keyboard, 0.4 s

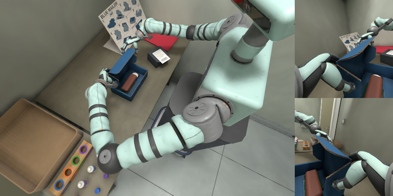R -80 649 595, -13 79 -60, -97 -24 -11, 54, tips 13 5 104, 18 72 105, 3 73 105. L -164 648 432, 41 79 45, 48 23 -84, 54, tips 12 -6 104, 18 -73 105, 3 -72 105. Base. Camera 1574, 4 91 42, 100 -5 0

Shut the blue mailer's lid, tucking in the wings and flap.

R> d25 f16 s12 i1 q3 j14 x1 L> d26 f16 s12 i10 e2 j9 x1
